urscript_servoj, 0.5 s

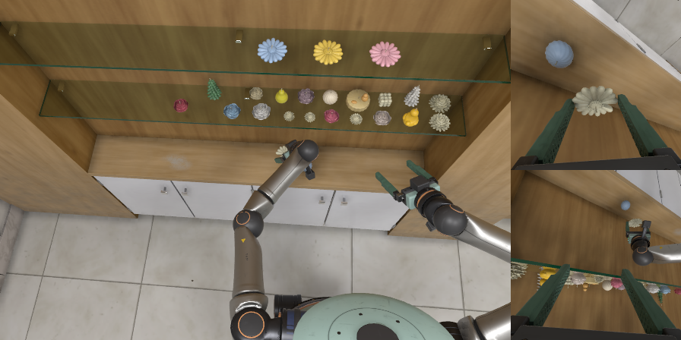R joints 141 51 -112 123 -96 52 -124, 478 -114 401, 74 36 -58, -43 90 0, 80. L joints 74 11 -72 51 -137 86 -105, 649 180 93, 34 29 -90, -61 79 2, 68. Torso joints 161. Camera 15 156 1480, 38 9 -92, 8 -99 -6
servoj([2.4689, 0.8897, -1.9560, 2.1554, -1.6811, 0.9017, -2.1657]) # right
rq_move(0) # right
servoj([1.2977, 0.2005, -1.2492, 0.8984, -2.3930, 1.5027, -1.8284]) # left
rq_move(39) # left
set_torso([0.161])

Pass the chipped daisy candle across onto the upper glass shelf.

servoj([2.4682, 0.8899, -1.9564, 2.1556, -1.6823, 0.9017, -2.1654]) # right
servoj([1.3515, 0.3975, -1.2143, 1.3600, -2.2614, 1.6242, -1.9943]) # left
rq_move(59) # left
